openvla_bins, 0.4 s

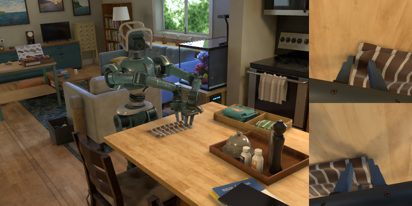R 178 113 2117, 11 99 9, 85 -14 50, 32. L 226 140 2048, -9 91 41, -85 14 -50, 32. Base. Camera 843, -5 -94 -33

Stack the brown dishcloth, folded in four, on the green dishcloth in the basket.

129 134 130 128 128 128 75 128 133 130 128 128 128 74 128 128 128
